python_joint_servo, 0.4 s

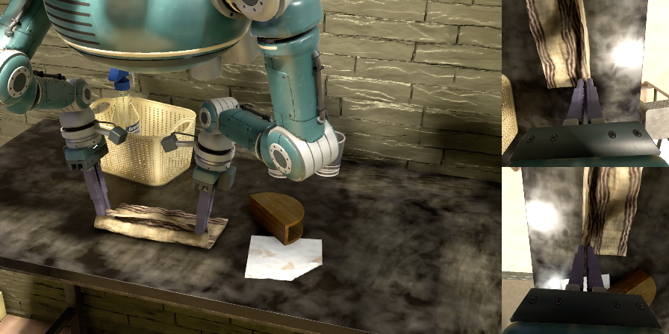R joints 13 9 -78 94 20 -80 142, 117 39 52, -7 16 -98, 91 41 0, 4. L joints -54 -9 22 121 24 -69 84, 32 225 53, 7 -16 -98, -91 -41 0, 5. Torso joints 682. Camera -572 -690 682, 67 59 -45, 67 -74 1
right.servo_j([0.220, 0.157, -1.361, 1.649, 0.352, -1.400, 2.485])
right.gripper.move(0.004)
left.servo_j([-0.943, -0.161, 0.389, 2.118, 0.427, -1.203, 1.473])
left.gripper.move(0.005)
torso.move(0.682)

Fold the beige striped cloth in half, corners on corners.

right.servo_j([0.409, -0.077, -1.224, 1.192, 0.576, -1.404, 2.267])
right.gripper.move(0.005)
left.servo_j([-0.620, -0.034, 0.387, 2.007, 0.323, -1.503, 1.615])
left.gripper.move(0.002)
